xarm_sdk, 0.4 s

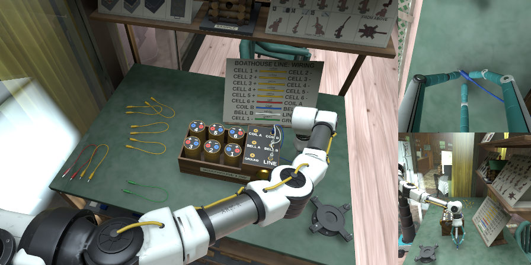R 579 -687 31, 1 -29 -96, 23 93 -28, 22, tips 0 -17 200, 15 9 199, -15 8 200. Base. Camera -65 -389 992, 60 14 -78, 19 -98 -3
arm.set_servo_cartesian([578.8, -687.1, 31.0, -163.6, 4.6, 167.5])
arm.set_gripper_position(107)
arm.move_thumb(0.0, -17.4, 199.7)
arm.move_index(15.4, 8.6, 199.5)
arm.move_middle(-14.9, 8.4, 199.5)
base.move(0.0, 0.0, 0.0)

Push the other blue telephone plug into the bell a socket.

arm.set_servo_cartesian([578.6, -689.7, 13.6, -163.5, 4.6, 167.5])
arm.set_gripper_position(105)
arm.move_index(15.4, 8.5, 199.5)
arm.move_middle(-15.6, 8.7, 199.6)
base.move(0.1, 0.0, 0.0)
